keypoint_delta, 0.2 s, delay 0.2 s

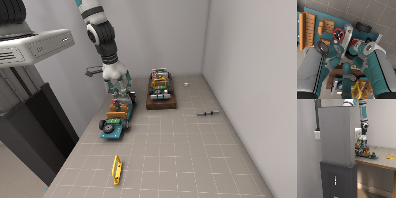R -159 298 545, 2 99 15, 66 -13 74, 27, tips 0 -22 147, 21 -7 146, 13 17 146, -13 18 147, -21 -7 147. Base. Camera 406, -6 55 84, 99 11 0

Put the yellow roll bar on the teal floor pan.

R501498500496500497502498503t500499500i500500500m501501500r499500499l499500500
